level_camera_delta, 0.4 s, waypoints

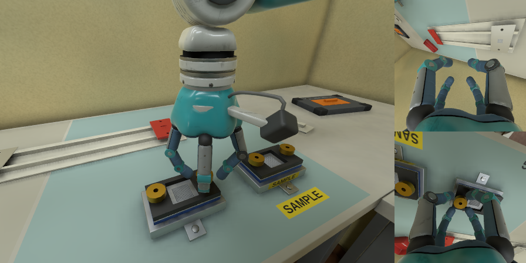R 11 172 192, 0 100 0, -100 0 6, 33, tips 0 -24 123, 23 0 123, 0 23 123, -23 0 123. L -343 39 216, 40 72 57, -39 69 -61, 41, tips 0 28 123, 27 0 123, 0 -27 123, -27 0 123. Base. Head -6 29. Camera 222, 0 48 88, 100 0 0

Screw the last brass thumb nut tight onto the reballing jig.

R500501500500502500493t500504500i495500500m500496500r505500500 L500500500500500500499t500499500i499500500m500500500r500500500 B500500500
